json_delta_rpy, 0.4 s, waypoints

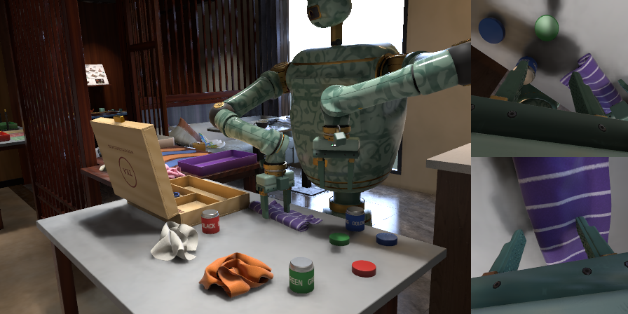R 378 17 23, 0 0 -100, -99 11 0, 71. L 358 221 144, 1 0 -100, 49 -87 0, 59. Base. Camera 1170 835 437, -61 -77 -21, -78 63 -5

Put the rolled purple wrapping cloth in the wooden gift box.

{"right": {"position": {"x": 0.8, "y": 0.0, "z": -5.1}}, "base": {"forward": -0.1, "left": 0.0, "turn_left": 0.0}}
